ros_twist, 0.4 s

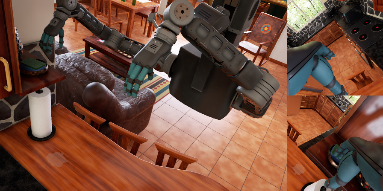R 408 -629 599, 1 -1 -100, 97 26 0, 72, tips 15 4 125, 21 90 126, 4 90 125, -13 91 122. L 563 -43 767, 0 0 -100, -100 0 0, 96, tips 15 12 123, 21 -106 124, 4 -106 125, -13 -107 122. Base. Camera 1096 272 1144, -73 -40 -56, -58 80 18

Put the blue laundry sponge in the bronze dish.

right_twist: {linear: {x: -0.172, y: 0.002, z: 0.002}, angular: {x: 0.01, y: 0.00, z: 0.00}}
right_gripper: {position: 0.072}
right_thumb: {thumb_x: 0.000, thumb_y: 0.000, thumb_z: 0.000}
right_index: {index_x: 0.000, index_y: 0.000, index_z: 0.000}
right_middle: {middle_x: 0.000, middle_y: 0.000, middle_z: 0.000}
right_ring: {ring_x: 0.000, ring_y: 0.000, ring_z: 0.000}
left_twist: {linear: {x: 0.000, y: 0.000, z: 0.000}, angular: {x: 0.00, y: 0.00, z: 0.00}}
left_gripper: {position: 0.096}
left_thumb: {thumb_x: 0.000, thumb_y: 0.000, thumb_z: 0.000}
left_index: {index_x: 0.000, index_y: 0.000, index_z: 0.000}
left_middle: {middle_x: 0.000, middle_y: 0.000, middle_z: 0.000}
left_ring: {ring_x: 0.000, ring_y: 0.000, ring_z: 0.000}
cmd_vel: {linear: {x: 0.000, y: 0.000}, angular: {z: 0.000}}
